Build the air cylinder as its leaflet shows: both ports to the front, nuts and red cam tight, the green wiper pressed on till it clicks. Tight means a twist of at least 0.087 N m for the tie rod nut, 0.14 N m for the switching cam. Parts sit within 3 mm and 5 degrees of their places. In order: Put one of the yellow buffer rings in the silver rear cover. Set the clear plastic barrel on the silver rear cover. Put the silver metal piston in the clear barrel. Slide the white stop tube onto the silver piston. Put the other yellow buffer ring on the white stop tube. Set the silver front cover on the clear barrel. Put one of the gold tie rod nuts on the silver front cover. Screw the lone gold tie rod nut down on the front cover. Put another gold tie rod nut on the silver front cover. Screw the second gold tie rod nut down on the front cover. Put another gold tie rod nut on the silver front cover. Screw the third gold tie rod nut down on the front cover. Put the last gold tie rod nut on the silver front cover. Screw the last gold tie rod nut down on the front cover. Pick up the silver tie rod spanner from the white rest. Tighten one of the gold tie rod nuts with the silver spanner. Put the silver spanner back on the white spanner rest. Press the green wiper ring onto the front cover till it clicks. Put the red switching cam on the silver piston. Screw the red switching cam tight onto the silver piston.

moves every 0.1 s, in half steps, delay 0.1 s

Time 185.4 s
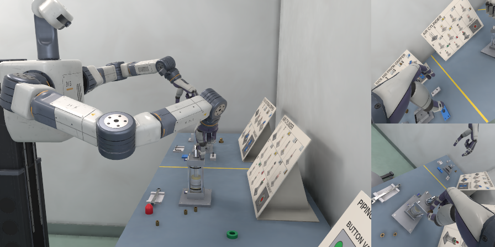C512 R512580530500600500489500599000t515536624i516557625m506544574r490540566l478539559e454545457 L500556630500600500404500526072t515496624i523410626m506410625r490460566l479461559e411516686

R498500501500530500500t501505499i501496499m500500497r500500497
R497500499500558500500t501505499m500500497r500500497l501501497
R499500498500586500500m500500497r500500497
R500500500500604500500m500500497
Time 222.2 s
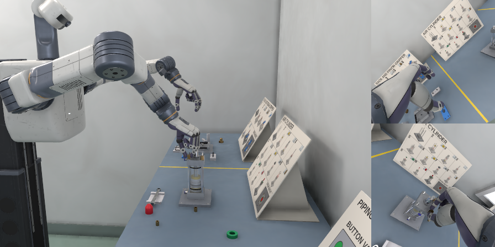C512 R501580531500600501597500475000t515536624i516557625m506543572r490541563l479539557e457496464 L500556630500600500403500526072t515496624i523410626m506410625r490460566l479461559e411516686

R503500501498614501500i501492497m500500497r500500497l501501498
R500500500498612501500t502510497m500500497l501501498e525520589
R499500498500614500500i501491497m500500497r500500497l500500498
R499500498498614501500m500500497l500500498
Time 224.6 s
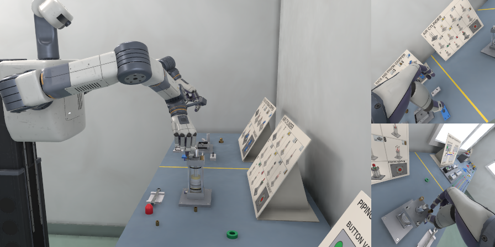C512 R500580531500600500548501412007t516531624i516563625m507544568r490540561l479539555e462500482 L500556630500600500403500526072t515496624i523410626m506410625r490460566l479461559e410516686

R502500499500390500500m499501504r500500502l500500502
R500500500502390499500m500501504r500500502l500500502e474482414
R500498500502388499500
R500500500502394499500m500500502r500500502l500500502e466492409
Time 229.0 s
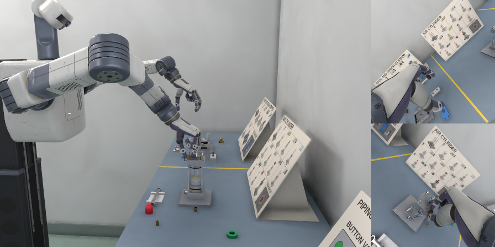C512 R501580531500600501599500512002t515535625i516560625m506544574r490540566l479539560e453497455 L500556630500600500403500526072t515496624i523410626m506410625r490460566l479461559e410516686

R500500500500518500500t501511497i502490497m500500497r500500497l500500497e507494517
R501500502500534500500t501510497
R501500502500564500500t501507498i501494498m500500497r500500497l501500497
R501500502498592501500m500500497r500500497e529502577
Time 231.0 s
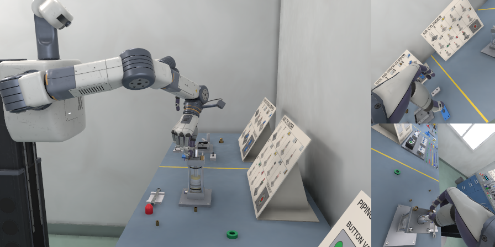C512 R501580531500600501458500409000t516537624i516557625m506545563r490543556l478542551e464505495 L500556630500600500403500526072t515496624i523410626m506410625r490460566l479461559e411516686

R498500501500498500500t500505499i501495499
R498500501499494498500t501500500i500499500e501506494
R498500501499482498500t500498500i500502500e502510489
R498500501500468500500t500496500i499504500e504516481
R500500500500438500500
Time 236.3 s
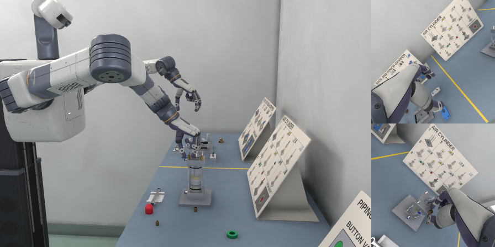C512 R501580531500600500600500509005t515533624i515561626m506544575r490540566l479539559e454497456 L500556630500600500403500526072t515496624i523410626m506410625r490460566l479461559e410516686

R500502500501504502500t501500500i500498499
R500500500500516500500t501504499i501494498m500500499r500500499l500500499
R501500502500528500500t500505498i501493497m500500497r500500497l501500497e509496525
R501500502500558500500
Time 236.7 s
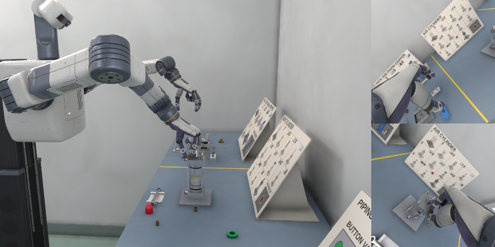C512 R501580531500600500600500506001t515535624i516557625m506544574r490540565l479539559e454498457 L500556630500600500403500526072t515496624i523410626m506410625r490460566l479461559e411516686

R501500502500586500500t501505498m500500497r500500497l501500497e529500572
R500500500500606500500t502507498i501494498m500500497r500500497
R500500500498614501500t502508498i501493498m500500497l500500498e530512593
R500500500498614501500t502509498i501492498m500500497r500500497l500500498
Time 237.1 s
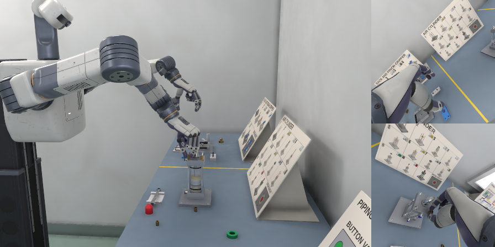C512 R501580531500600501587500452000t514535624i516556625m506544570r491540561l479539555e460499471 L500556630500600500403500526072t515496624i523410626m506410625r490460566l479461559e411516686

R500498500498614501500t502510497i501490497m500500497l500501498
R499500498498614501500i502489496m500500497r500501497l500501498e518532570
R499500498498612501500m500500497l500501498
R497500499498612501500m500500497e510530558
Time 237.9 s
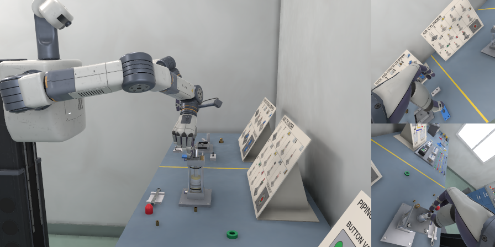C512 R501580531500600500471500404000t516537623i516556625m506544564r490542557l478541551e464508492 L501556630500600500403500526072t515496624i523410626m506410625r490460566l479461559e411516686

hold
hold
hold
R495500503504496502500t500507498i501491497
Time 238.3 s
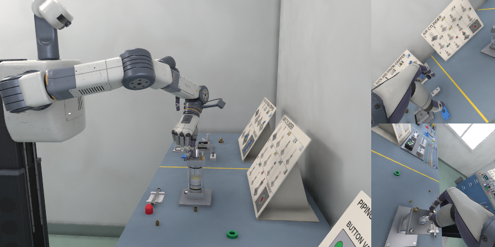C512 R501580530501600499457499410000t516536623i516556625m506545563r490542556l478542551e464505495 L500556630500600500404500526072t515496624i523410626m506410625r490460566l479461559e411516686

R494500506504492502500t500503499i501496499
R494500506504480502500t500499500i500501500e502508484
R494502506501464502500t500497500i500503500e502518474
R493502504503436501500t499495500i499504500e501500468
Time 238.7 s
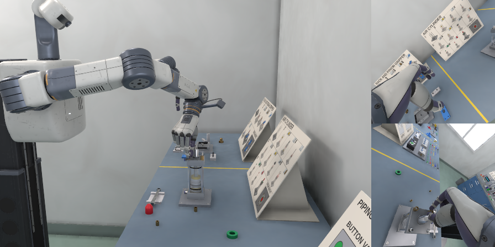C512 R501580531500600501464501407002t517535624i516558626m506545563r490542556l478542551e464507493 L500556630500600500403500526072t515496624i523410626m506410625r490460566l479461559e411516686

R497500502502408499500i499502499e494470466
R500500500502392499500t499499500
R502500499501388497500t500501500
R502500499501388497500
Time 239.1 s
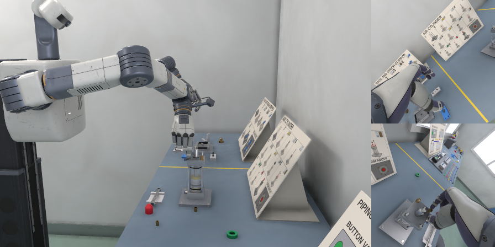C512 R500580531499600501522501402007t516532624i515561625m506545563r490542556l478542551e462501485 L500556630500600500403500526072t515496624i523410626m506410625r490460566l479461559e410516686

R502498499502388499500
R500498500502390499500
R500500500502390499500e474482414
R500500500501390497500
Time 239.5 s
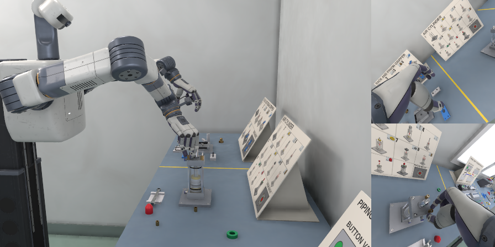C512 R500580531499600501582501443006t516533624i515561625m506545563r490542556l478542551e459497470 L500556630500600500403500526072t515496624i523410626m506410625r490460566l479461559e410516686

R500500500502394499500i500501500m500500501r500500501l500500501e467492414
R500500500502416499500i500502500m500500502l500499501
R500500500502442499500t498503501i500496501m500498511r500498510l501497509
R501500502502470499500i500496501m500498511
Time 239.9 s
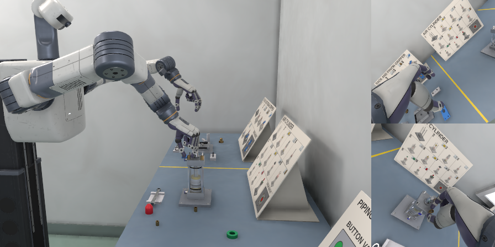C512 R500580531499600501600501502006t516533624i516563625m506545564r490542557l478541552e454496457 L500556630500600500403500526072t515496624i523410626m506410625r490460566l479461559e410516686

R501500502500486500500t499504501i501494500
R500500500500498500500t501502499i501496498m500500502r500500501l500500501
R500500500500506500500t500502499i500497499
R501500502500518500500i500497499
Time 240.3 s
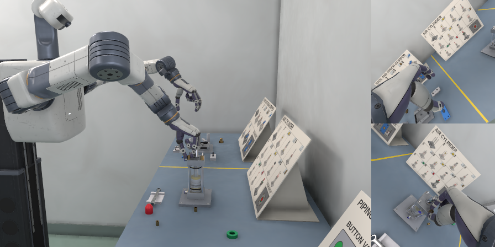C512 R500580531500600501599500511000t515536624i516559626m506543574r490540566l479539559e453496456 L500556630500600500403500526072t515496624i523410626m506410625r490460566l479461559e411516686

R501500502500534500500t500503499i501495499
R501500502501564502500t501507498i502491497m500500498r500500498l500500499e521494553
R500500500499590503500i501493498m500500497r500500497l501500497
R500500500498608501500t500504499i500495498m500500497r500500497
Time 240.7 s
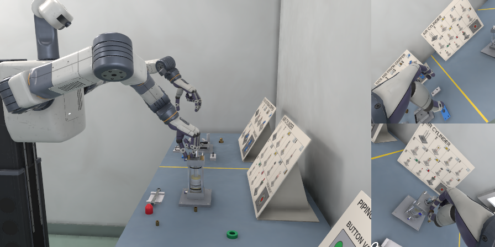C512 R501580532499600502598501482000t515537624i517557625m506543573r490540564l478539558e457496464 L500556630500600500403500526072t515496624i523410626m506410625r490460566l479461559e411516686

R499500498498612501500m500500497r500500497l501501497e530518593
R499500498498614501500i501494498m500500497
R498500497498614501500t501505499i501492498m500500497r500501498l500501498
R496500498497614502500t501506498i501491497m500500497r500501498l500501498e518536570
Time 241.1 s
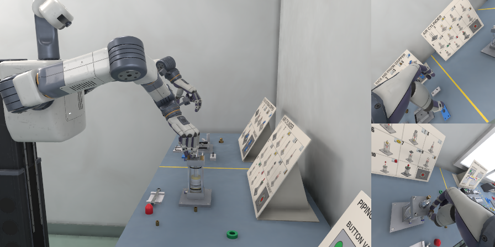C512 R501580532500600502561501421000t515538624i516558625m506544569r490540561l479540555e462500480 L500556630500600500403500526072t515496624i523410626m506410625r490460566l479461559e411516686

R494500499498612504500t501508498i501490497m500500497r500500497l500500498
R496500501499612503500t500509497i501490496m500500497r500501497l500501498e511538553
R494500502499608503500t500510497i502489496m500500497
R492500503499586503500l500501499
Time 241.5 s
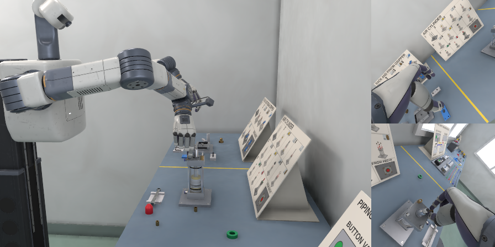C512 R501580531500600501501501400000t516537624i516558626m506544566r490541558l479541553e464506488 L501556630500600500403500526072t515496624i523410626m506410625r490460566l479461559e411516686

R492500503501556502500t500508497i501491497m500501499e499490532
R497500502500524500500t500503499i500497499m500500501e494468528
R498500501502504499500t499499500i499501500
R497500502502484499500t499497500i499504500l500499501e502502492
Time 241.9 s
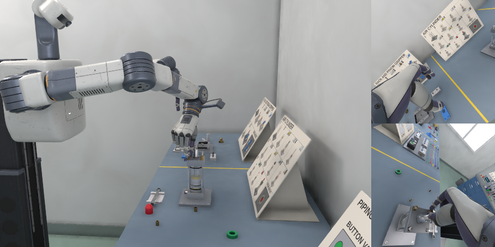C512 R500580531499600500459500409000t517536624i516558625m506544565r490542557l478541552e464506495 L500556630500600500403500526072t515496624i523410626m506410625r490460566l479461559e411516686

R500500500502466499500t499495500i499505500e503514476
R502500499502436499500t499495500i499505500m500500502r500499502l500499502
R502502499502410499500i500503500r500498506e493470468
R500500500502394499500i500501500m500500507l501499505
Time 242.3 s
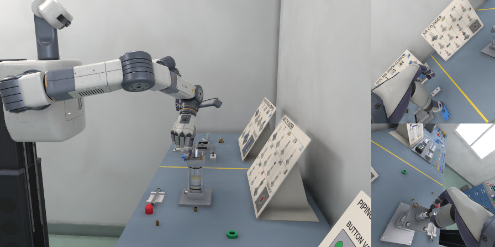C512 R500580531499600501486501401007t516531624i515564626m507544566r491541559l478540553e463505489 L500556630500600500403500526072t515496624i523410626m506410625r490460566l479461559e411516686

R500498500499390498500r500500504e489466447
R500498500499390498500m500500505r499501503l500499504
R502500499502390499500r500500502l500500502
R501500497502388499500m500500502r500500502e477472419
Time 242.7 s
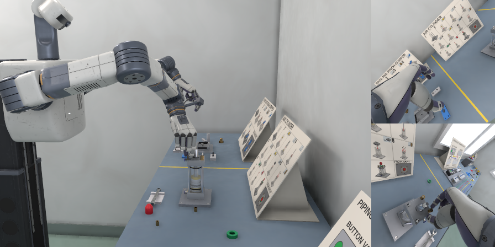C512 R500580531499600501556501417008t515531624i515564626m507543573r490541565l479539558e461499478 L500556630500600500403500526072t515496624i523410626m506410625r490460566l479461559e410516686

R499500498502390499500
R498500501502390499500l500500501e470486412
R500500500502394499500
R503500501502416499500e473496434
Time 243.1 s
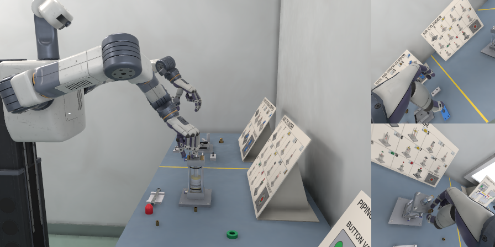C512 R500580531499600501594501467008t515531624i515564626m507543574r490540566l479539559e457496466 L500556630500600500403500526072t515496624i523410626m506410625r490460566l479461559e410516686

R502500499502444499500t499504500i500495500
R501500502502468499500
R501500502502484499500t500504500i501494500
R501500502500498500500t500501500i500498500
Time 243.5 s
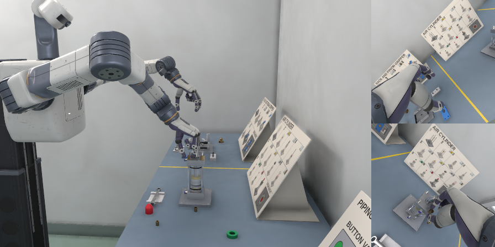C512 R500580531500600501599500511003t515534624i515560626m507543574r490540566l478539560e453496456 L500556630500600500403500526072t515496624i523410626m506410625r490460566l479461559e411516686

R500500500501506502500t501505499i501494498m500500499r500500499l501500499
R498500501500518500500t501508497i502490496m500500497r500500497l501500497
R499500503500534500500t501510497i502488496
R499500503500564500500t501508498i502490497m500500497r500500497l501500497e522498555
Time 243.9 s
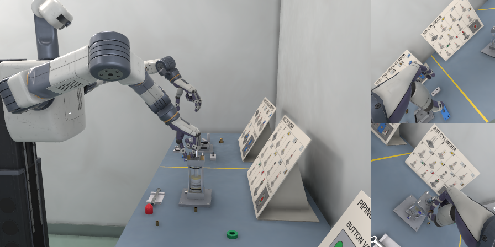C512 R500580531499600501600501507000t515537624i516558625m507544573r490540565l479539558e454496456 L500556630500600500403500526072t515496624i523410626m506410625r490460566l479461559e411516686

R501500502499592503500t501508497i502489496m500500497r500500497
R500500500498608501500t502509497m500500497r500500497l500500498e532504592
R500500500498614501500m500500497r500500497l500500498
R499500498498614501500t501507498i501491497m500500497r500500497l500500498e524520587
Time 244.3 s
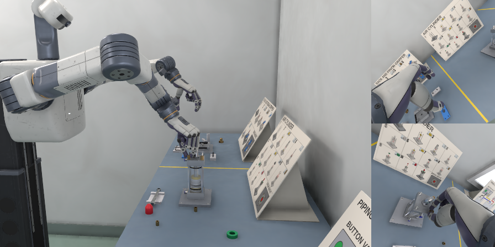C512 R501580532500600502586501449000t516539623i517556625m507544569r490540561l479539555e460497473 L500556630500600500403500526072t515496624i523410626m506410625r490460566l479461559e411516686

R498500497497616502500m500500497l500501498
R495500496497612502500m500500497r500501498l500501498
R493500497498614504500m500500497e514538560
R492500498499612503500m500501498r499501499l500501499
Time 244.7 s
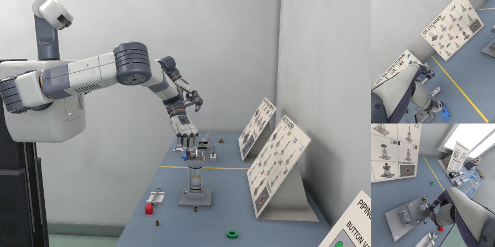C512 R501580531500600501528501404000t516539623i517556625m507544565r491541558l479540552e463504486 L501556630500600500403500526072t515496624i523410626m506410625r490460566l479461559e411516686

R491498501499608503500
R489500502499586503500m500501499r499501499l500501499
R491500504499556503500e496484534
R491500504501528502500e494462530
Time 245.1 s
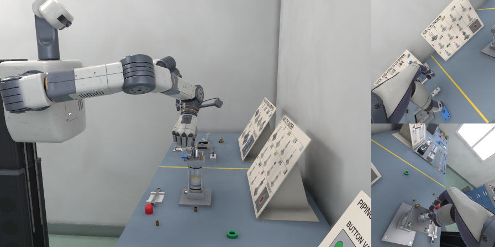C512 R501580531500600501465501406000t517538623i517556625m507545563r490542557l478541551e464509492 L501556629500600500404500526072t515496624i523410626m506410625r490460566l479461559e411516686

R492498506500512500500r500502499
hold
R493500504
hold
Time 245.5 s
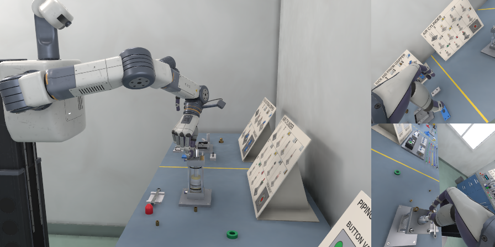C512 R501580531500600500457500410000t517538624i517556625m507545563r490543556l478542551e463505495 L501556630500600500403500526072t515496624i523410626m506410625r490460566l479461559e411516686

R492500506501498502500t499504499i500496499
R492500506501494502500t500501500i500501500e503508498
R490500507501486502500t500498500i500502500e503512491
R492502506501476502500t499496500i500503500e503516483
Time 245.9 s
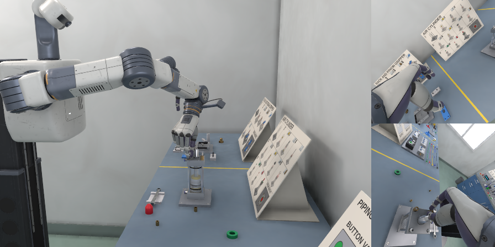C512 R501580531500600501459501409000t519537624i517558625m507545563r490543556l478542551e464506494 L501556630500600500403500526072t515496624i523410626m506410625r490460566l479461559e411516686

R495500503501452502500t498496500i500502500e502506477
R501500502500422500500
R502500499502400499500i500501499e492462467
R502500499502390499500e490464449
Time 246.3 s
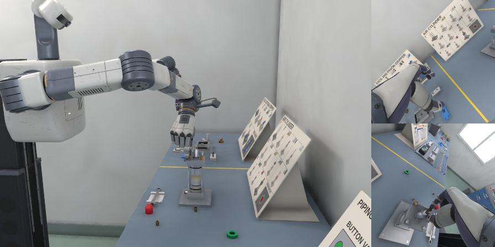C512 R500581532499600501495501400006t517533624i517562626m507545563r490543556l478542551e463504489 L500556630500600500403500526072t515496624i523410626m506410625r490460566l479461559e410516686

R499498498502390499500i500499499
R500500500502388499500
R502500499502390499500
R501500502502388499500i500498500e476474420
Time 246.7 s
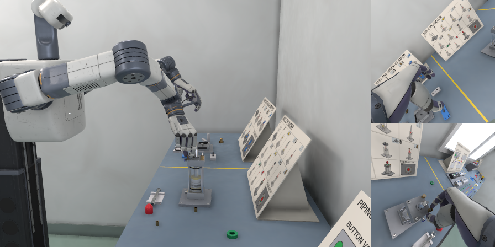C512 R500580531499600501563501423006t517532624i517563625m507545563r490543556l478542551e461499476 L500556630500600500404500526072t515496624i523410626m506410625r490460566l479461559e410516686

R500500500502390499500i500498500
R500498500502390499500i500498500e467486411
R500500500502404499500
R500500500502428499500
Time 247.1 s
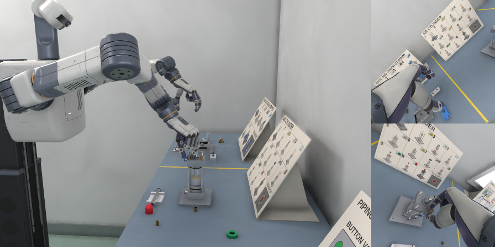C512 R500580532499600500599501484006t517532624i517562625m507545563r490543556l478542551e455496461 L500556630500600500403500526072t515496624i523410626m506410625r490460566l479461559e410516686

R500502500502458499500t498504500i498502500m499498512r500497510l501497509
R501500502502478499500
Rt498504500r500498508
R501500502500500500500t499501500i500498500m500501502r500500502
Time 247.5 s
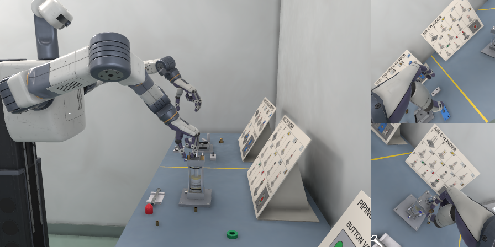C512 R500580531500600501599500512002t516536624i515562625m506543573r490540565l479539559e453497455 L500556630500600500403500526072t515496624i523410626m506410625r490460566l479461559e411516686

R499500503501512502500t500505498i501493498m500501498r500500499l500501498e504494514
R499500503500524500500t501509497i502489497m500500497r500500497l501500497
R499500503498548501500i502489497m500500497r500500497l501500497
R501500502498578501500t500505498i501493498m500500497r500500497l501500497e526502564
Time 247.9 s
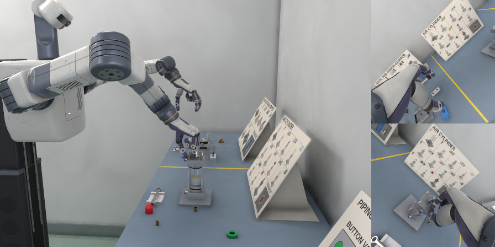C512 R500580532500600501600500502000t515539623i516559624m506543572r490540564l479539557e455496459 L500556630500600500403500526072t515496624i523410626m506410625r490460566l479461559e411516686

R500500500498604501500t500503499i500495499m500500497r500500497
R502500499498614501500t501504499i500494498m500500497r500500497l500500498e530510593
R499500498498612501500t501501500i500497499m500500497r500500497l500500498
R498500497498614501500t502502499i501495498m500500497l500501498e522522584
